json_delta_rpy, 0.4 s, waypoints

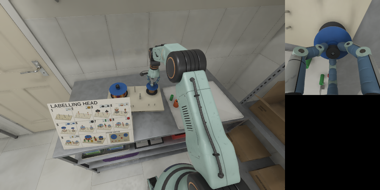R 644 -15 962, 0 0 -100, 91 -40 0, 23, tips 0 -19 146, 18 10 146, -16 10 146. Base. Head -12 50. Camera 44 194 1564, 63 -14 -76, -21 -98 0

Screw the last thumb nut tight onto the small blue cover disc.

{"arm": {"position": {"x": 0.2, "y": -0.4, "z": 0.1}, "rotation": {"roll": 0.1, "pitch": 0.1, "yaw": -26.1}, "grip": 0.06, "thumb": {"thumb_x": 0.0, "thumb_y": 16.9, "thumb_z": -8.8}, "index": {"index_x": -25.0, "index_y": -11.0, "index_z": -14.0}, "middle": {"middle_x": 19.6, "middle_y": -12.8, "middle_z": -12.8}}, "base": {"forward": 0.1, "left": -0.2, "turn_left": 0.0}}
